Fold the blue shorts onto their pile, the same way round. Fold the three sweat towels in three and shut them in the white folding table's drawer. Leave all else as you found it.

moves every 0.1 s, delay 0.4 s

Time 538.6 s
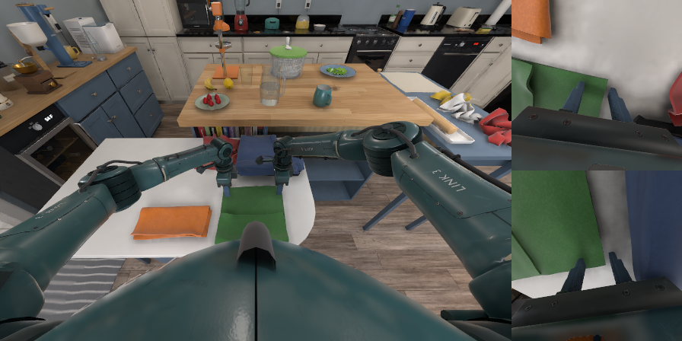C549 R521650355500600492499508600044e561554312 L467650353500600491499509600044e421574302 E500549

hold
R500505495499500500490 L500503496499500500490
R500505495498500500490 L500503496499500500490
R500505496499500500494 L499503497500500500494
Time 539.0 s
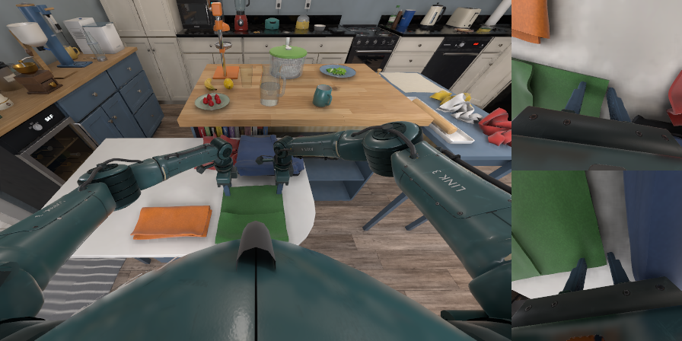C549 R521650356500600492499508600038e561554312 L467650353500600492499508600038e421573303 E500549

hold
R501505497500500500493 L499504499500499500494
L499504498
R501505498500500500494 L499504499500500500494
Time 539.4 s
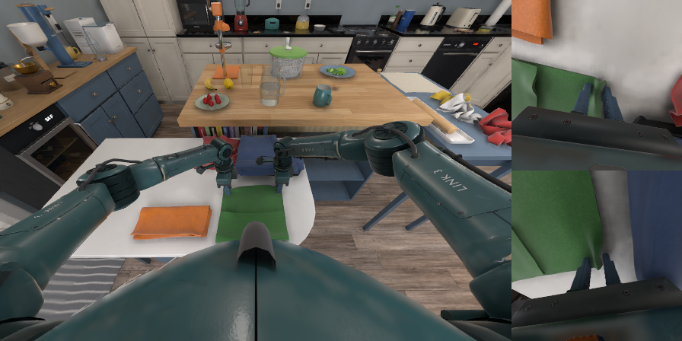C549 R521650355500600492499508600022e562554312 L467650352500600491500509600022e421573303 E500549

R501505498499500499494 L499504498500500500494
R501505498 L499504498
R501505498500500500500
hold
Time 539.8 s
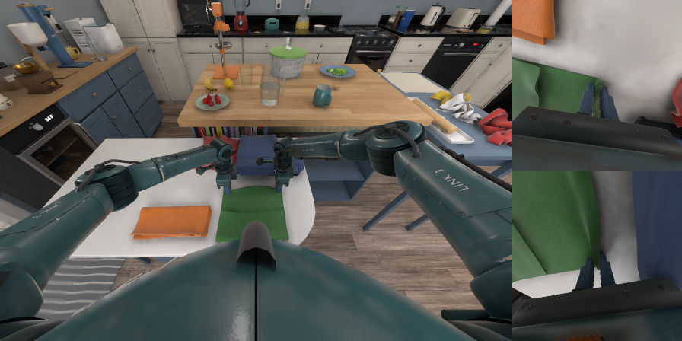C549 R521650354500600492499508600012e562553312 L467650352500600492499508600012e420573303 E500549

hold
hold
hold
hold
